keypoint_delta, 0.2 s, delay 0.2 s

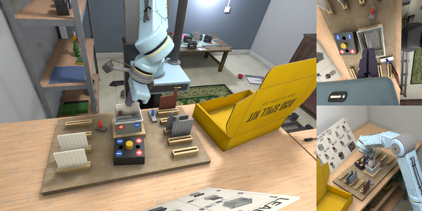R -62 355 445, -35 93 -8, -25 0 97, 2. Camera 513, 5 63 77, 100 -8 0

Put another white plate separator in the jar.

R500531500499500504501500495
